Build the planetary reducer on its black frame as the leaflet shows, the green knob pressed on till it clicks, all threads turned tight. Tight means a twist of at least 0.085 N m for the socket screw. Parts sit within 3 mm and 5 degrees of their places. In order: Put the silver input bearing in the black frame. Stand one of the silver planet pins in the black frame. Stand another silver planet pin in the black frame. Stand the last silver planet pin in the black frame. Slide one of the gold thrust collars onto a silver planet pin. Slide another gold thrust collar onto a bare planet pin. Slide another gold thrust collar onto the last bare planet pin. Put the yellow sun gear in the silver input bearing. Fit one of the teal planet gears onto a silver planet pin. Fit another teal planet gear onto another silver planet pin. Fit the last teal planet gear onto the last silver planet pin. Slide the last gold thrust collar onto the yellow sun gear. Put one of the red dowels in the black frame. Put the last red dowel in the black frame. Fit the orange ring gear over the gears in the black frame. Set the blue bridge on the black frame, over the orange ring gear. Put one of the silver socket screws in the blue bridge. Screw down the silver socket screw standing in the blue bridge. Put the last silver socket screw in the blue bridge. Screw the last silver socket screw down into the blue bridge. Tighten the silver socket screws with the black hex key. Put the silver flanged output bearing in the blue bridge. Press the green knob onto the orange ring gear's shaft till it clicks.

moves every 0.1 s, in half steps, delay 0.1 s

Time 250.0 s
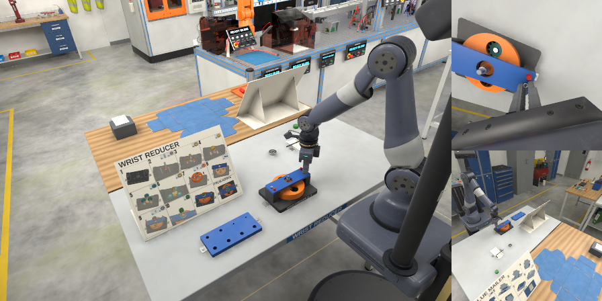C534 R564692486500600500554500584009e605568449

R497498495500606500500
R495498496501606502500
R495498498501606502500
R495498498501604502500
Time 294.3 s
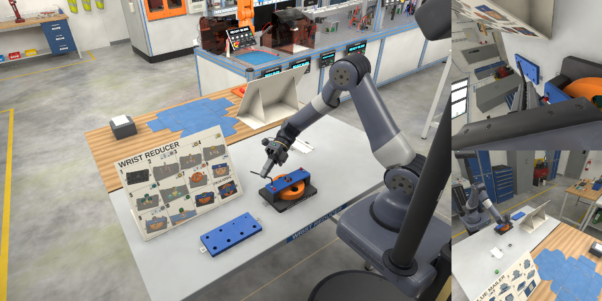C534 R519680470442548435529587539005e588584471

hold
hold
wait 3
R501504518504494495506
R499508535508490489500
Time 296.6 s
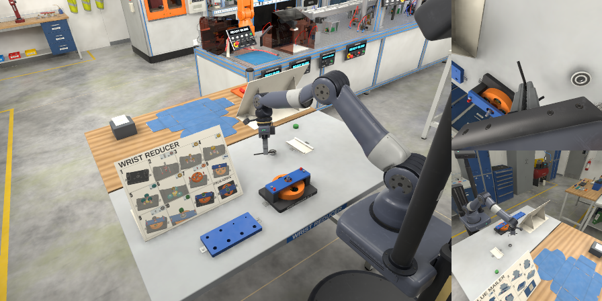C534 R532692525502595467511532594005e581601485

R549508544523476501500
R550510546524478503500
R549508544523478504500
R550508546522476506500
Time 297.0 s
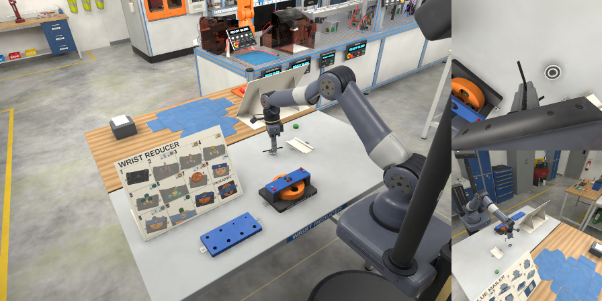C534 R542695535504599485494516599005e586597484

R548508547523476508500
R547508545521478509500
R547506545521478509500
R546508543519478510500
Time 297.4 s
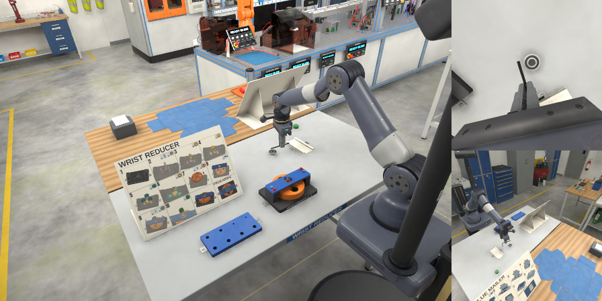C534 R553697546499600501476499597005e593593485

R546508543518478513500
R545506541518478515500
R545506541518478515500
R543508540516478516500
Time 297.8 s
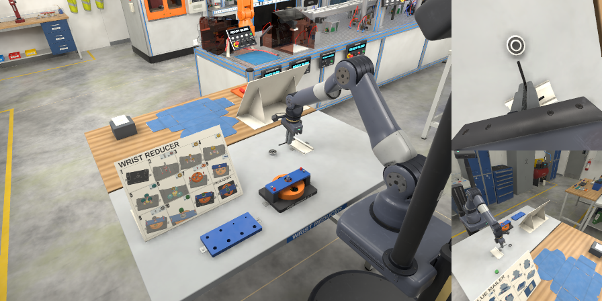C534 R563699557486598515459480589005e600591487

R537516534512482514500
R531524527508486511500
R517524514506492506500
R506522503
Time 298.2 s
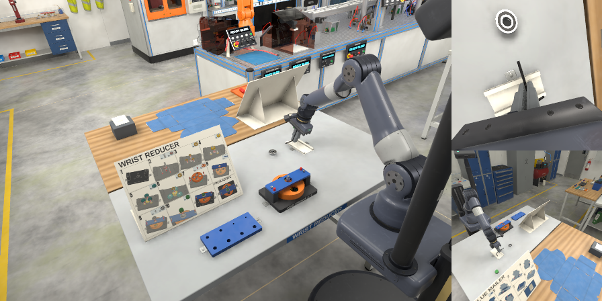C534 R570703563476595519452471583005e605593491

R499518498
R501514497
R501506497
hold
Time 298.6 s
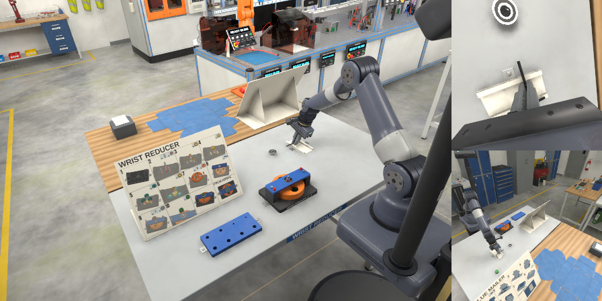C534 R570707563476595520452470583005e605594492

hold
R501500497500498500510
R501500497501498502505
hold
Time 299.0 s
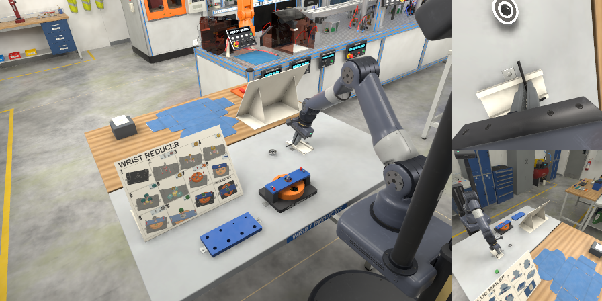C534 R569707563476595520452470582013e605594492

R502498499
hold
hold
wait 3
R506478494499500498500
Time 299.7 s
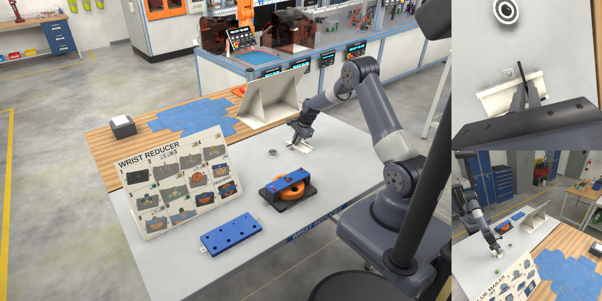C534 R569707563475595520452470582010e605594492

R510458490496500497500
R510452490490500490500
R511454492481500478500
R509456495478500473500
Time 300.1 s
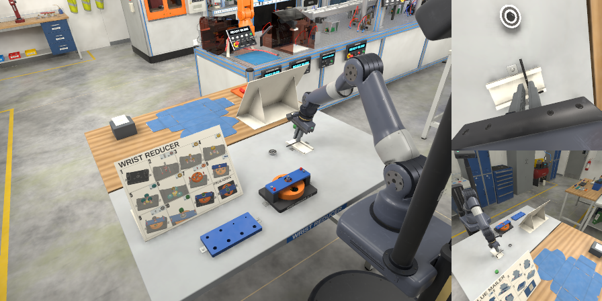C534 R571698561484598513449481584010e605591489

R509460495479502475500
R506470494485502481500
R504478495490500485500
R504488498
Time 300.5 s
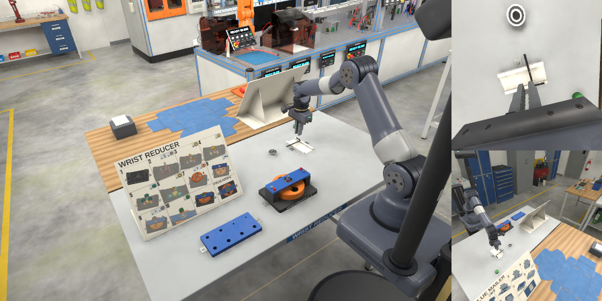C534 R573691560499600501448499586010e602593490

hold
hold
hold
R484504491500504500500
R465508482500510500500
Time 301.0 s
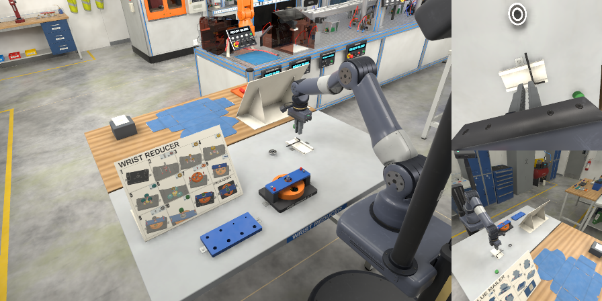C534 R571691560500600500449500586010e601594490

R445514475500516500500
R429518470500520500500
R421520468500520500500
R420520466501520502540
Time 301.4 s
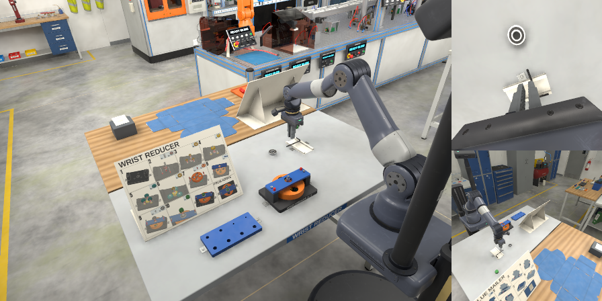C534 R559695555500600500460500592010e593596489

R428520469501520502540
R437516473500518500540
R453512480500512500535
R467508486501508502500
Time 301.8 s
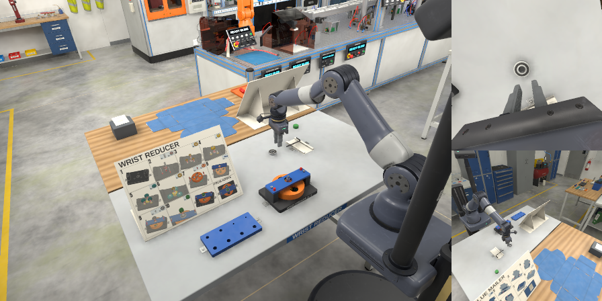C534 R544699548501600500473500596033e586600487

R487502493501504502500
hold
R502498499
hold
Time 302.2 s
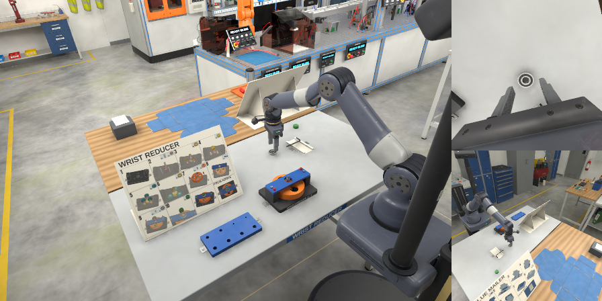C534 R540700547500600500475500597054e585600487

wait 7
R498514496
R497530495
R498534496
R502524499
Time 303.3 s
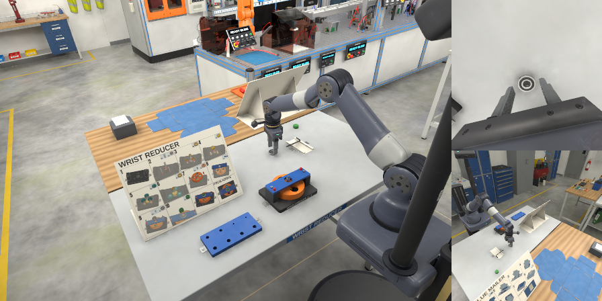C534 R540705547500600500475500597054e583603488

R502514499
hold
hold
R502498499500500500460
R502498499500500500460
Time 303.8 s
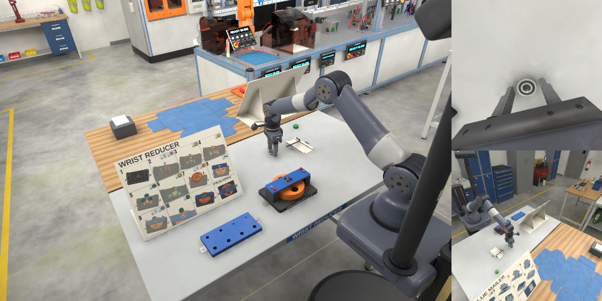C534 R540707547500600500476500597054e583604489

R502498499500500500460
R502498499500500500460
R502498499500500500490
R502498499500500500490
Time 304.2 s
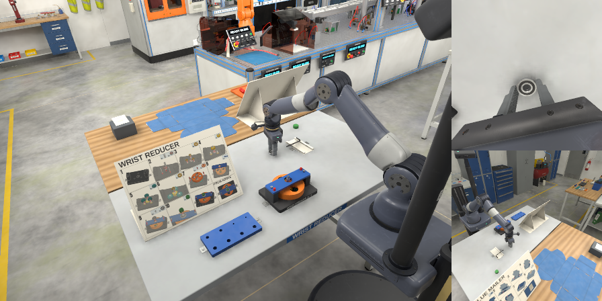C534 R540707547500600500476500597039e583604489

R502498499500500500490
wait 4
R502474495500502500500
R502450487500504500500
R500440459501512502500
R497442428500522500500
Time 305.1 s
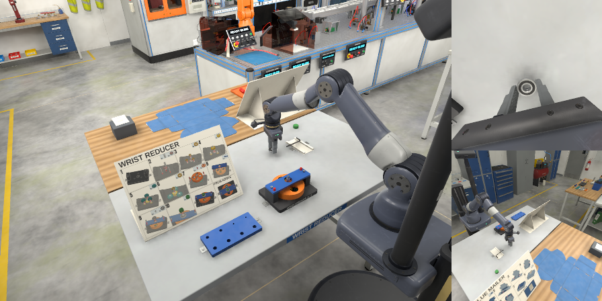C534 R540699543500600500480500598039e585598484

R495452407500528500500
R496468397498532501500
R500474395498532501500
R502474396500532500500
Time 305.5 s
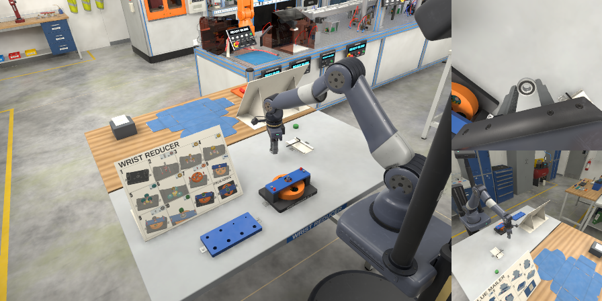C534 R539692524500600500500500600039e587585470

R506474394500534500500
R510474394498532501500
R515474394498532501500
R516474396500532500500
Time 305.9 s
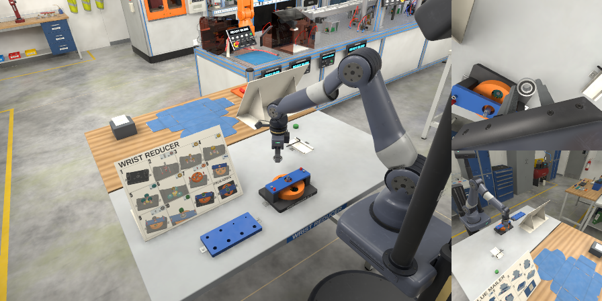C534 R541686498500600501528500596039e593575456

R517474402499532498500
R518476413497528499500
R515482432498522501500
R512488455500514500500
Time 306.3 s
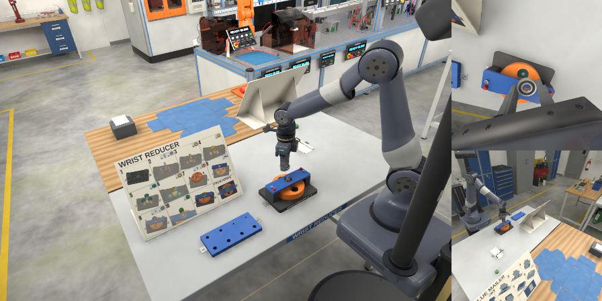C534 R544681479500600500547500588039e600569445

R506494478500506500500
R503498494498502501500
hold
hold
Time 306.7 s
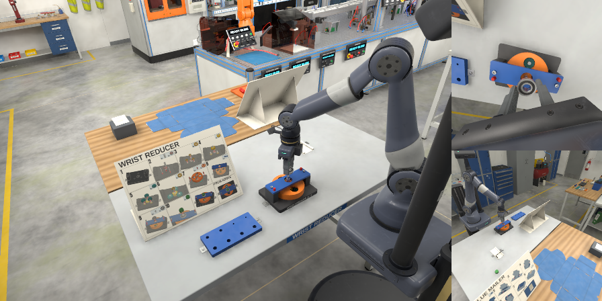C534 R545680476500600500550500586039e602568443

hold
hold
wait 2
R502518499
R501536497
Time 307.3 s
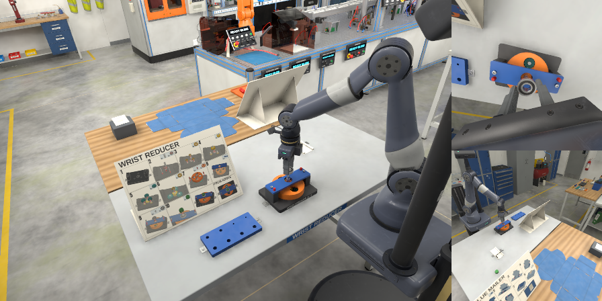C534 R545682476500600500550500587039e601569444

R501534497
R504524498
R502520499
R503516501
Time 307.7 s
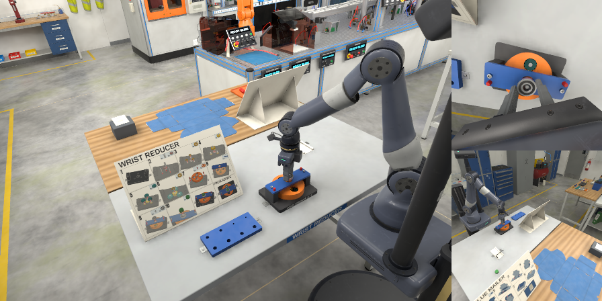C534 R545689476500600500550500586039e597570446

R503514501
R502514499
hold
R502502499
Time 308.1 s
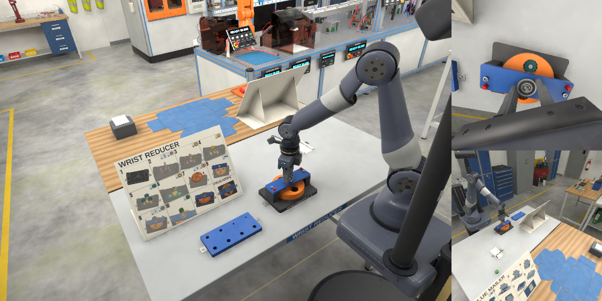C534 R545691476500600500550500586039e595571447

hold
hold
R502502499500500500510
R502502499500500500508
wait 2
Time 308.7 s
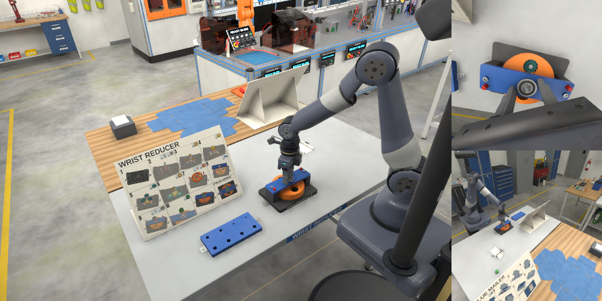C534 R545692476500600500550500586047e595571447

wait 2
R503476505
R502454517500502500500
R505458550501508502500
R509476587502514504500
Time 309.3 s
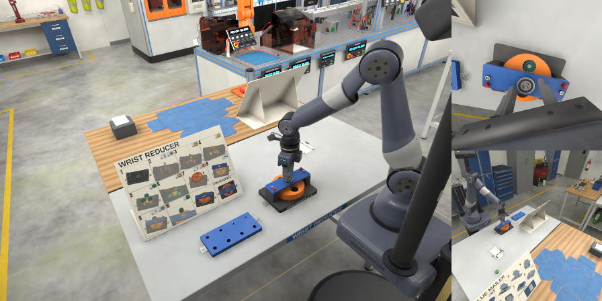C534 R545685479500600500551500586047e599570447

R511494603505518504500
R511506608505518504497
R509512609505518504500
R511514612505520504500
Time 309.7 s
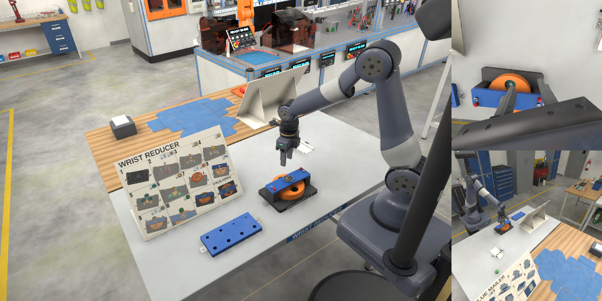C534 R547685502497600502562500578044e597574457

R512514610505518504500
R512514610505518504500
R511512608506518503500
R510512611507518505500
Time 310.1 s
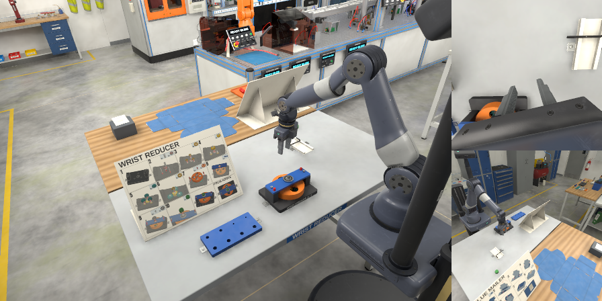C534 R549688526494600505573500569044e595581471

R513512611507518505500
R517514609506520503500
R524514606506520503500
R531512606506518503500
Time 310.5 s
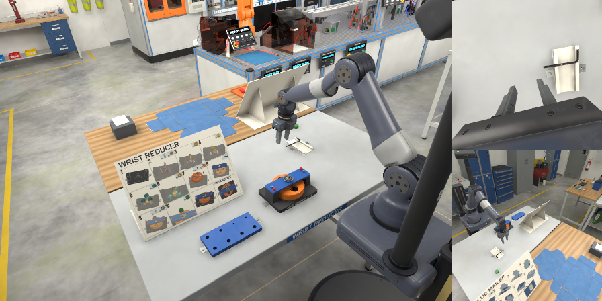C534 R552692553492599511583500556044e594591484

R539512604506518503500
R544512601506520503500
R553512596506520503500
R558512594508518502500
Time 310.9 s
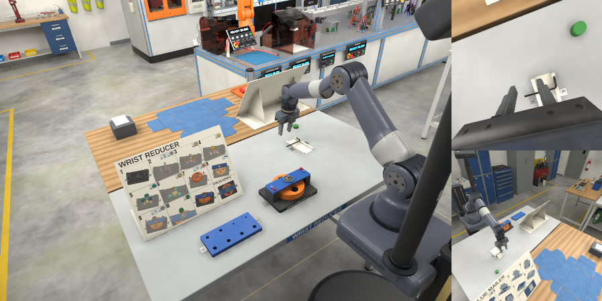C534 R560694574492599515589500545044e598602496

R562512592508518502500
R561512590506518503500
R560512588505518502500
R554510578507516501500
